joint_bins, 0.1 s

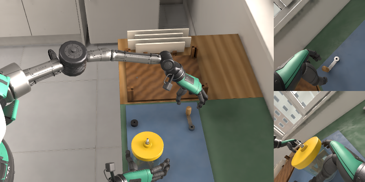R joints 45 20 -68 97 -26 -35 150, 548 142 71, 31 91 -26, 94 -33 -1, 96, tips 15 -24 116, 21 118 117, 4 118 118, -13 118 115, -28 115 95. L joints 100 38 -108 39 118 -43 -21, 733 360 84, 0 -2 -100, -97 25 -1, 64, tips 15 -6 124, 24 -83 125, 6 -88 125, -10 -40 66, -21 -39 60. Torso joints 194. Base. Camera 469 -512 1146, 4 67 -74, 100 -7 -1

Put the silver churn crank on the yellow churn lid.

128 128 128 128 128 128 128 255 128 128 128 128 128 128 128 128 128 128 128 128 128 128 128 125 127 130 125 128 129 126 116 128 125 128 128 129 128 128 131 128 128 128 128 128 128 128 128 128 128 128
